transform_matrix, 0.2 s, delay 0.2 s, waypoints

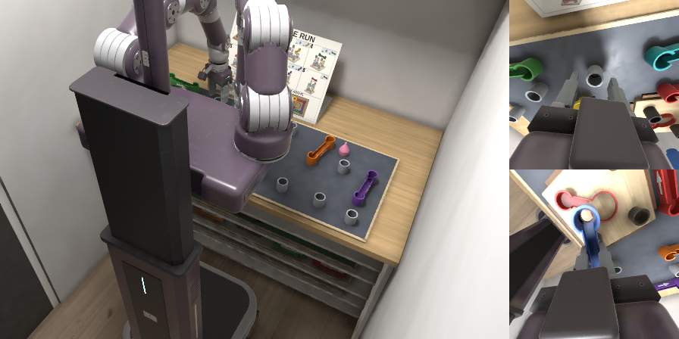R 278 -42 125, -1 -1 -100, 91 -41 -1, 20. L 526 190 66, 0 0 -100, -34 -94 0, 56. Base. Camera -679 -491 1111, 64 27 -72, 45 -89 6
right matrix: 0.406 0.914 -0.010 0.278 0.914 -0.406 -0.008 -0.042 -0.011 -0.006 -1.000 0.125; gripper: 0.020
left matrix: 0.942 -0.335 -0.005 0.526 -0.335 -0.942 -0.002 0.190 -0.004 0.004 -1.000 0.066; gripper: 0.056
base: 0.000 0.000 0.000

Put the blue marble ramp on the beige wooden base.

right matrix: 0.029 1.000 -0.007 0.273 1.000 -0.029 -0.006 -0.014 -0.007 -0.007 -1.000 0.129; gripper: 0.000
left matrix: 0.942 -0.335 -0.005 0.526 -0.335 -0.942 -0.002 0.190 -0.004 0.003 -1.000 0.066
base: 0.000 0.000 0.001
